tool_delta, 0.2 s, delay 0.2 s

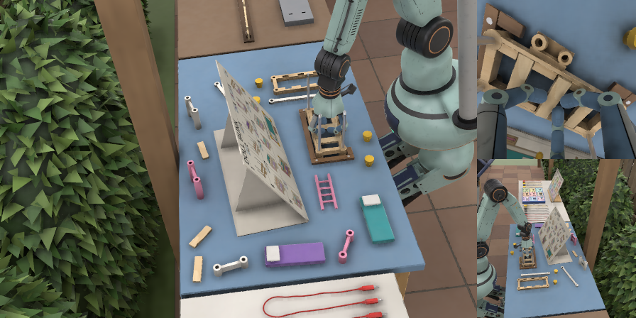R 151 1139 1213, -5 100 4, 8 5 -100, 18, tips 0 -23 133, 10 9 131, -11 9 131. Base. Camera 1164, -7 71 70, 100 10 0

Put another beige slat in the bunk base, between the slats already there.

R501501504494501500486t500507497i500495499m502494497 B500500500
